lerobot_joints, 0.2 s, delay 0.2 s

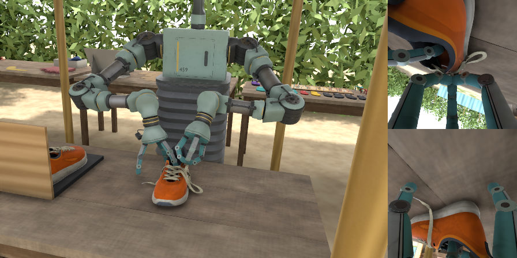R joints 54 35 -79 121 80 -94 -7, 407 -70 32, 16 26 -95, -47 87 16, 142, tips 0 -82 147, 71 41 147, -72 41 146. L joints 59 30 -86 123 54 -95 70, 487 37 86, 58 -26 -78, -44 71 -56, 0, tips 0 6 134, 7 -5 134, -5 -4 133. Torso joints 395. Base. Camera 1448 172 535, -94 -11 -32, -13 99 5
{"right_j1.pos": 53.7, "right_j2.pos": 35.1, "right_j3.pos": -79.2, "right_j4.pos": 120.7, "right_j5.pos": 80.1, "right_j6.pos": -94.1, "right_j7.pos": -7.5, "right_grip.pos": 100, "right_thumb_x.pos": 0.0, "right_thumb_y.pos": -82.4, "right_thumb_z.pos": 146.9, "right_index_x.pos": 71.0, "right_index_y.pos": 41.0, "right_index_z.pos": 146.7, "right_middle_x.pos": -72.2, "right_middle_y.pos": 40.7, "right_middle_z.pos": 146.5, "left_j1.pos": 59.3, "left_j2.pos": 30.5, "left_j3.pos": -86.0, "left_j4.pos": 123.3, "left_j5.pos": 53.7, "left_j6.pos": -94.7, "left_j7.pos": 69.5, "left_grip.pos": 0, "left_thumb_x.pos": 0.0, "left_thumb_y.pos": 6.3, "left_thumb_z.pos": 133.7, "left_index_x.pos": 6.5, "left_index_y.pos": -4.6, "left_index_z.pos": 133.7, "left_middle_x.pos": -5.3, "left_middle_y.pos": -3.5, "left_middle_z.pos": 132.8, "t1.pos": 395.1, "forward.pos": 0.0, "left.pos": 0.0, "turn_left.pos": 0.0}

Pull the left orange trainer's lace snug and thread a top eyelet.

{"right_j1.pos": 54.5, "right_j2.pos": 35.1, "right_j3.pos": -79.2, "right_j4.pos": 120.9, "right_j5.pos": 81.1, "right_j6.pos": -94.7, "right_j7.pos": -6.8, "right_grip.pos": 100, "right_thumb_x.pos": 0.0, "right_thumb_y.pos": -82.8, "right_thumb_z.pos": 147.0, "right_index_x.pos": 71.2, "right_index_y.pos": 40.8, "right_index_z.pos": 147.0, "right_middle_x.pos": -73.1, "right_middle_y.pos": 39.7, "right_middle_z.pos": 146.6, "left_j1.pos": 59.4, "left_j2.pos": 30.5, "left_j3.pos": -85.9, "left_j4.pos": 122.5, "left_j5.pos": 53.4, "left_j6.pos": -93.8, "left_j7.pos": 68.8, "left_grip.pos": 0, "left_thumb_x.pos": 0.0, "left_thumb_y.pos": -2.2, "left_thumb_z.pos": 127.0, "left_index_x.pos": -4.2, "left_index_y.pos": 2.3, "left_index_z.pos": 125.0, "left_middle_x.pos": 3.3, "left_middle_y.pos": 2.1, "left_middle_z.pos": 125.1, "t1.pos": 395.1, "forward.pos": 0.0, "left.pos": 0.0, "turn_left.pos": 0.0}
